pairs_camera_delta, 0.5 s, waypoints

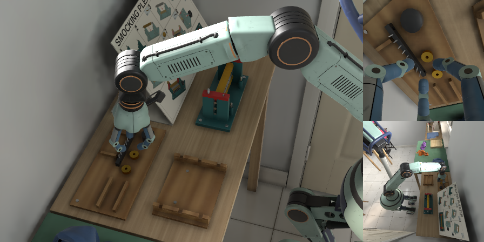R -130 54 1306, -8 64 76, 19 76 -62, 35, tips 0 -25 147, 22 13 147, -22 13 147. Base. Camera 1051, -4 -68 -73

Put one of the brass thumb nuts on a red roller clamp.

position x=+3 y=+9 z=+10 rotation rx=-0.1 ry=-0.2 rz=+0.2 grip=-5 thumb thumb_x=+0 thumb_y=+3 thumb_z=-1 index index_x=-3 index_y=-2 index_z=-2 middle middle_x=+4 middle_y=-2 middle_z=-2 | base forward=+0 left=+0 turn_left=+0.0
